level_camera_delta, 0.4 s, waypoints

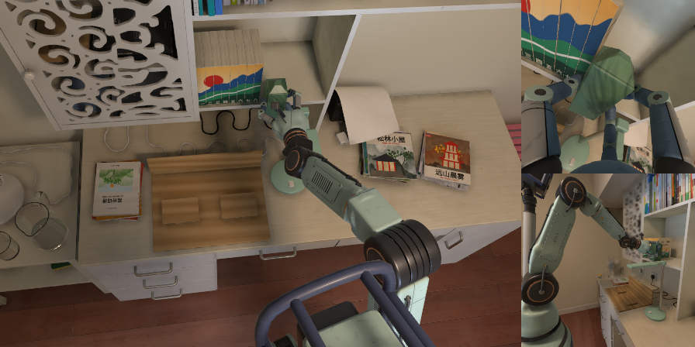R 139 1029 720, -16 32 93, 98 -2 18, 47, tips 0 -47 147, 15 17 143, -20 16 143. Base. Camera 1457, 7 90 43, 100 -8 0

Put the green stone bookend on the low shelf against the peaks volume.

R493506542501500501485t500540486i503473493m502475493 B500500500
